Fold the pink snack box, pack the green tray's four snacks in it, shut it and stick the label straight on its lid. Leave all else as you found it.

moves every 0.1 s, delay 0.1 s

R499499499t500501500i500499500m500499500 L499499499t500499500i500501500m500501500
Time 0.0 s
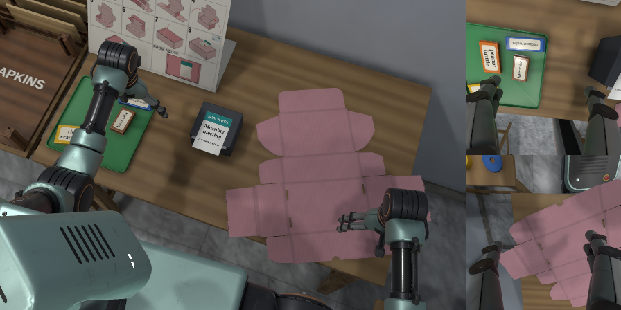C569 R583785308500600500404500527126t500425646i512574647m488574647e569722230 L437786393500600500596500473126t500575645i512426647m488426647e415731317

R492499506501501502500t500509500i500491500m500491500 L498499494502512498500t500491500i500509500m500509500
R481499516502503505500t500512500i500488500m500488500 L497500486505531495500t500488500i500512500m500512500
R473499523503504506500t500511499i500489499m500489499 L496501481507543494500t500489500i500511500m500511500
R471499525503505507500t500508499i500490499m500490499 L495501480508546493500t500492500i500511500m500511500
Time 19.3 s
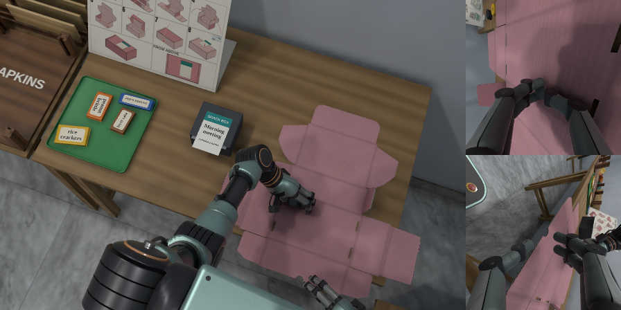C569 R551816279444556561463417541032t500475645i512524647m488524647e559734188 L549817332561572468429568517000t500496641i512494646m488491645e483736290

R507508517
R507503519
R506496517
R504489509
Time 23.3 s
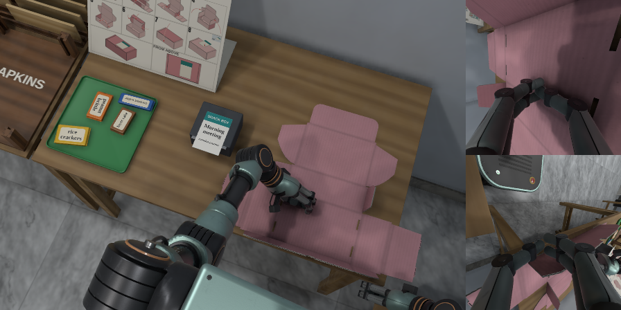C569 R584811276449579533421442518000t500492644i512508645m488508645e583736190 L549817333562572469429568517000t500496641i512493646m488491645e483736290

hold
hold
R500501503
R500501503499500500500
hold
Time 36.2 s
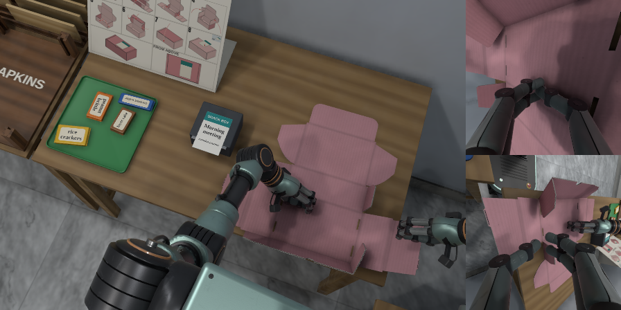C569 R600789310442581511425442531004t500489645i512509647m488509647e596737234 L549816333560573469427567516000t500499642i512495646m488493646e481738286

R463526511497500501500t500504500i500495500m500495500 L474459494504499500500t500506502i500499500m500501500
R460531510497500501500t500504500m500497500 L460461489506500499500t500509503i500495501m500497501
R459534511t500503499i500497499m500496499 L455463490507500499500t500510503i500494501m500496501
R465535512499500500500t500513494i500489495m500489495 L455467487507500500500
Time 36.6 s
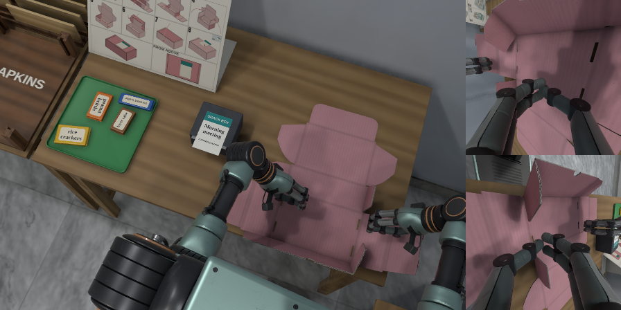C569 R584801316440580507426442534000t500493645i512505647m488505647e586736242 L538799331561576475427565519000t500505644i512493646m488493646e468741273

R476535509t500523487i500481490m500481490 L457474481507501500500
R487530504t500525484i500480488m500480488 L462485470508501500500
R495523500t500515491i500488493m500488493 L466497459508500500500
R499516498t500507496i500494497m500494497 L469506452508500500500
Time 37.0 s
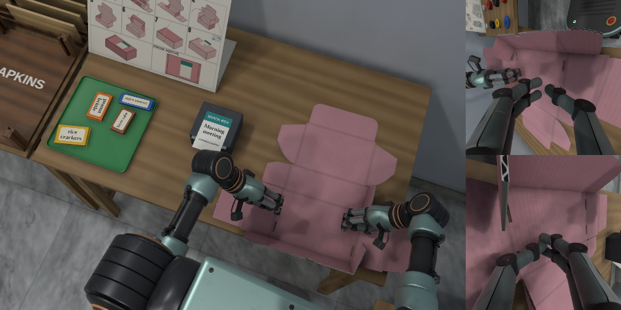C569 R575813319440580506426442534000t500498643i512501645m488501645e584734248 L523791324560578482427563526003t500511646i512490647m488490647e453740262

R501517498t500504498i500496499m500496499 L470510450509500500500
R500519497t500499500i500498500m500497500 L475517458508500500500
L481527471506500500500
Rt500499501i500496498m500494500 L489538488503500500500
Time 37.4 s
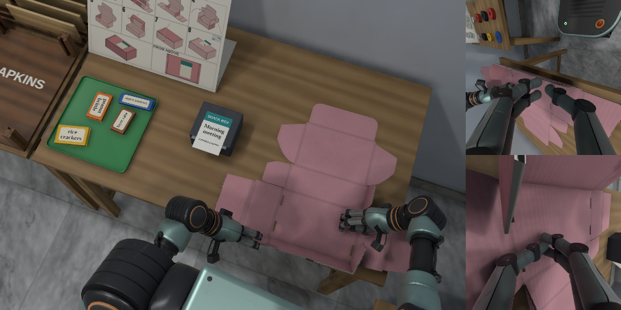C569 R575816319439579509427440532000t500500642i512504647m488505644e586733250 L509796302560579494427559534004t500511646i512490647m488490647e437730239

R499517498 L498547503
Rm500493501 L503540510500500501500
L503521508
hold
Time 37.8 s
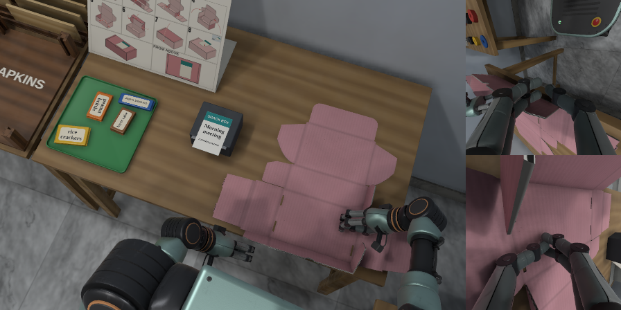C569 R575816319439579508427440532000t500501642i512504647m488506644e586733250 L507813302560580495426558535004t500511646i512490647m488490647e441733241

hold
hold
hold
hold
L502501505
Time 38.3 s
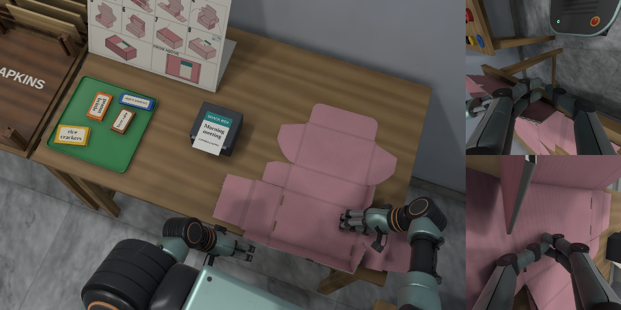C569 R576816319439579509427440532000t500501642i512504647m488506644e586733250 L507813302560580495426558535004t500511646i512490647m488490647e442733241

L502502506
hold
L501501504
hold
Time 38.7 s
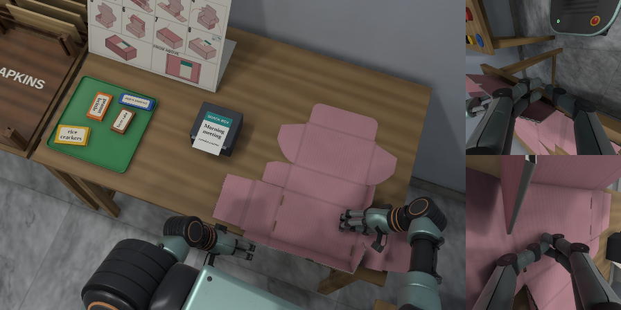C569 R576816319439579509427440532000t500501642i512504647m488506644e586733250 L507813303560580495426558535004t500511646i512490647m488490647e442733242

hold
L502493517
L503486531
L508483537499500500500
L514484534
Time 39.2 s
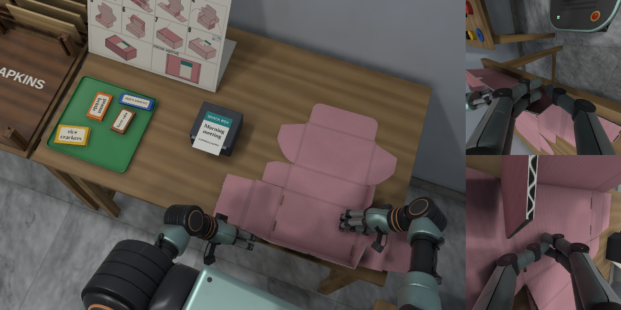C569 R576816319439579509427440532000t500501642i512504647m488506644e586733250 L508809310560580495426557535004t500511646i512490647m488490647e441734246

L523487530497500499500
L531492524495500499500
L537497518491500500500
L540501510489500500500m500498500
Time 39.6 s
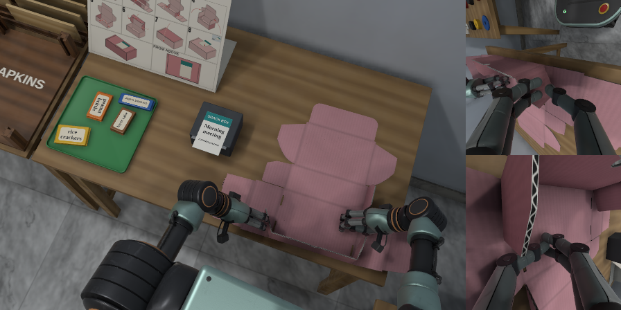C569 R576816319439579509427440532000t500501642i512504647m488506644e586733250 L520804321561579490427561531003t500511646i512490647m488491646e453740258

L538506500490500499500
L535510490491500499500m500499500
L529513480
L520512478498500501500i500498501
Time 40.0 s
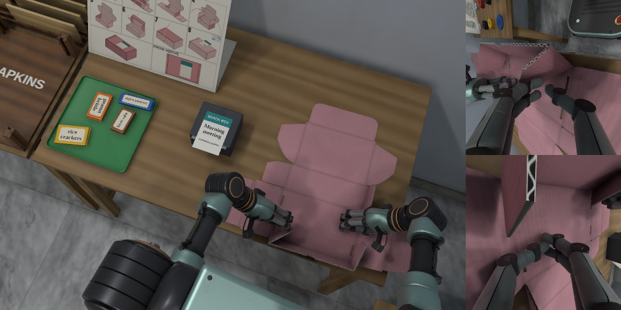C569 R576816319439579509427440532000t500501642i512504647m488506644e586733250 L533806318562576481428565524003t500511646i512491646m488490646e464741261

L504504496
L488494519500500500500i500498501
L475490528503500500500
L467492522506500501500
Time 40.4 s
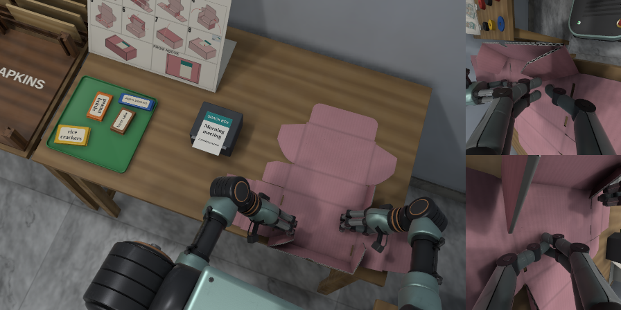C569 R576816319439579509427440532000t500501642i512504647m488507645e586733250 L531806319561577482427564525004t500511646i512490647m488490646e464741261

L463495510509500501500
L464497503509500501500t500503500i500498500m500498500
L471493509503500500500
L480489520497499500500t500504500i500497500m500497500
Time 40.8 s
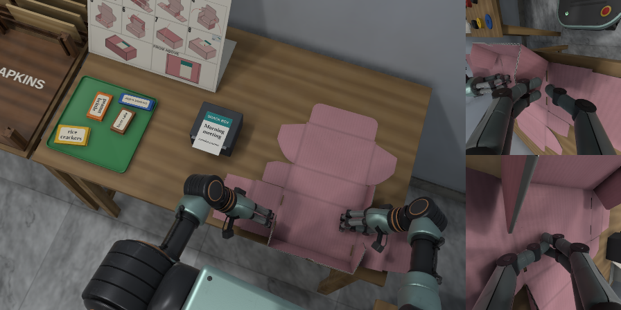C569 R576816319439579509427440532000t500501642i512504647m488507645e586733250 L517803321560579490426560532006t500512646i512489647m488489646e452739258

L488489533494497500500m500497500
L493492542493494500500t500503500i500497500m500496500
L501498549495491500500
L507504551496489499500
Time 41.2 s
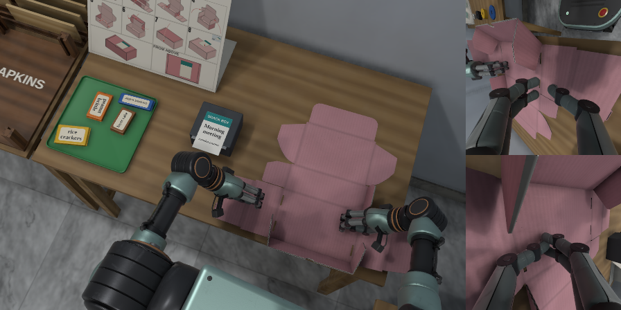C569 R576816319439579509427440532000t500501642i512504647m488507645e586733250 L513799335561578488425562522013t500516646i512486647m488485646e445738269

L511506552497487499500
L511508551497487499500
L512518543498489500500
L512527531499492500500i500499500
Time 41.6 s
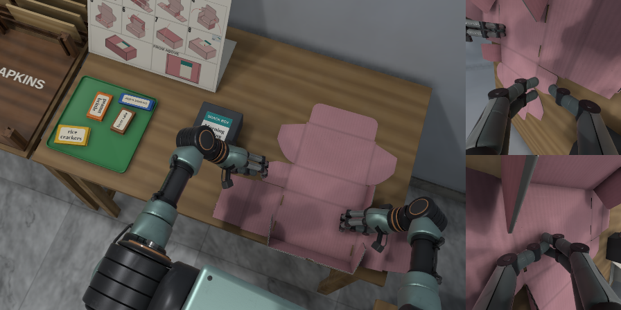C569 R576816319439579509427440532000t500501642i512504647m488507645e586733250 L517801355564576496424565506015t500517646i512485647m488484646e453738285

L508521517
L503509507500498501500
L501502503
hold
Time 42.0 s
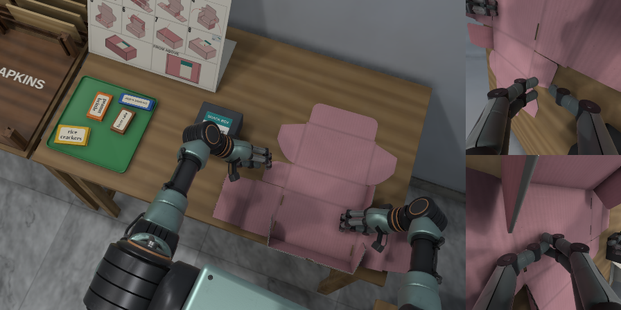C569 R576816319439579508427440532000t500501642i512504647m488507645e586733250 L519808361564577499423564502016t500517646i512484647m488484646e459737291

hold
hold
L501503502
hold
hold
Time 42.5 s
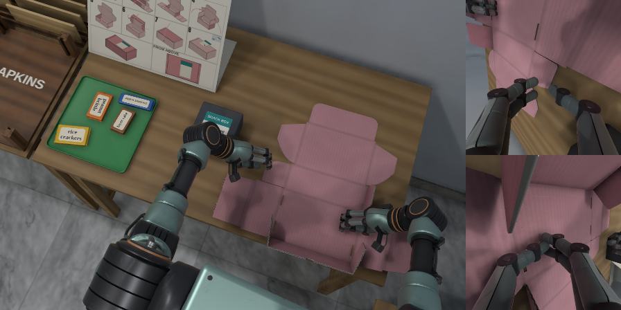C569 R576816319439579509427440532000t500501642i512504647m488507645e586733250 L519808360564577499423564502016t500517646i512484647m488484646e459737291

L501502502
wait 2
L504510502
L506517501499500499500
L507517501
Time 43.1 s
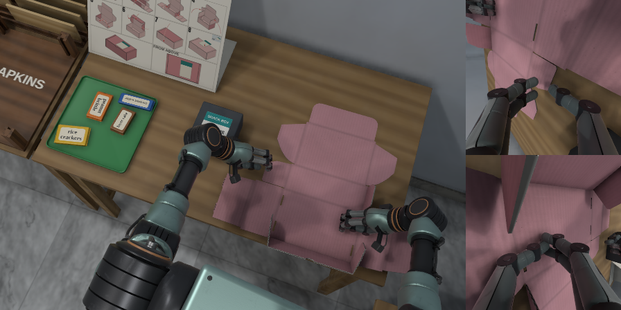C569 R576816319439579509427440532000t500501642i512504647m488507645e586733250 L520810360564577499423564502016t500517646i512484647m488484646e460737291

L505512501
L506507501
L507504500
L508503500t500503500
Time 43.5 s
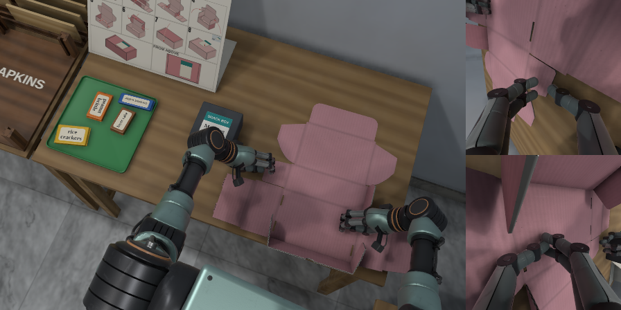C569 R576816319439579509427440532000t500501642i512504647m488507645e586733250 L522814359565576499424565501014t500515645i512484647m488484646e463737292

L508502500
L508498500t500503501
L508493499
L509488499
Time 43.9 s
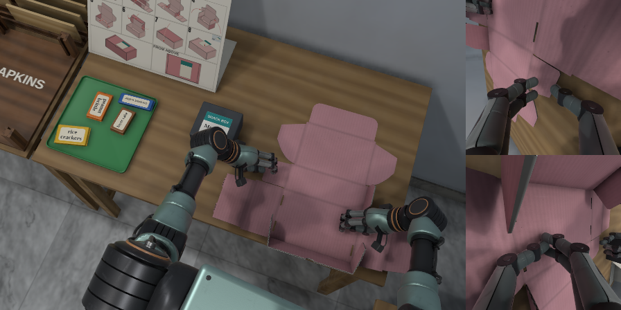C569 R576816319439579508427440532000t500501642i512504647m488506645e586733250 L524812359564577499423564502020t500521646i512484647m488484646e464737292

L511483499t500495499
L515480497t500492498
L519479495t500490498
L524483494t500488497
